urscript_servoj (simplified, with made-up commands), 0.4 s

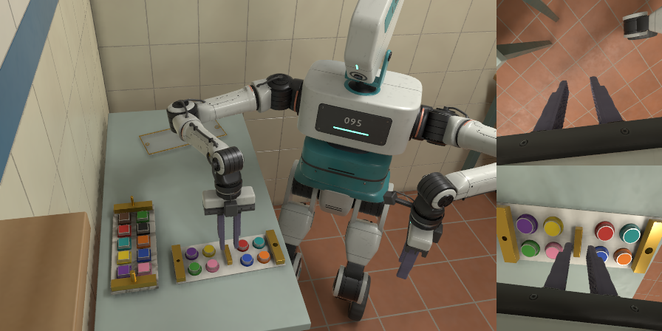R joints 80 52 -72 104 83 -92 21, 492 -235 56, 14 8 -99, -49 87 0, 26. L joints 118 44 -110 103 -71 86 -37, 449 210 113, 0 0 -100, -100 3 0, 38. Torso joints 279. Base. Camera 1256 33 1014, -73 -22 -64, -32 94 5
right: servoj([1.4035, 0.9060, -1.2652, 1.8171, 1.4542, -1.6076, 0.3669])
right: rq_move(204)
left: servoj([2.0535, 0.7729, -1.9154, 1.7988, -1.2365, 1.5016, -0.6475])
left: rq_move(179)
set_torso([0.279])
set_base([0.000, 0.000, 0.0000])

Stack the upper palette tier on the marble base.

right: servoj([1.3921, 0.9160, -1.2640, 1.8113, 1.4532, -1.5882, 0.2959])
set_base([0.000, 0.000, 0.0003])
